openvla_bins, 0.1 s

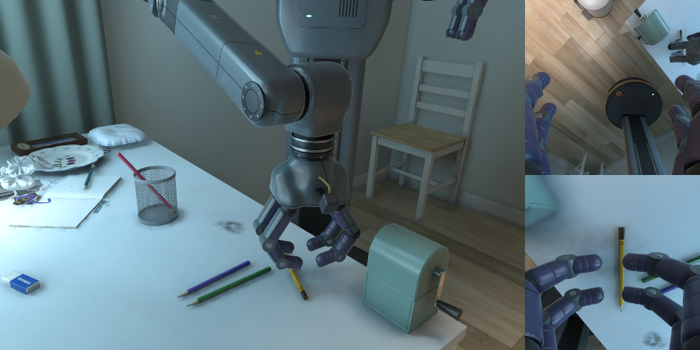R 66 135 644, -1 93 38, -97 7 -22, 21, tips 22 -20 156, 22 20 156, -22 20 156, -22 -20 156. L 348 -190 525, -1 93 38, -99 -6 11, 151, tips 22 88 176, 22 -88 176, -22 -88 176, -22 88 176. Camera 402, 1 -93 -38

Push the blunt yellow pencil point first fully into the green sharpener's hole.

125 131 125 128 128 128 36 128 128 128 128 128 128 128 128 128 128 128 128 128 128 128 128 128 128 255 128 128 128 128 128 128 128 128 128 128 128 128
